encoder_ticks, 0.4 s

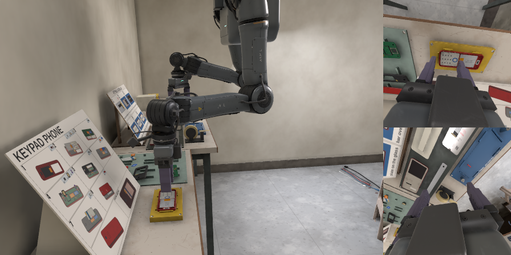R joints -21 11 -9 136 16 -114 42, 285 -242 975, 0 0 -100, -71 -71 0, 94. L joints -7 1 25 102 34 -97 117, 326 451 851, 1 0 -100, 7 100 0, 54. Torso joints 630. Base. Camera 265 1272 1213, -2 -97 -24, -100 3 -5
1807,2168,1950,3593,2229,751,2530,94,1967,2056,2334,3208,2440,948,3380,54,630,0,0,2048

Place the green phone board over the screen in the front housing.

1807,2168,1949,3593,2229,751,2530,94,1908,2035,2261,3283,2333,945,3217,33,630,0,0,2048
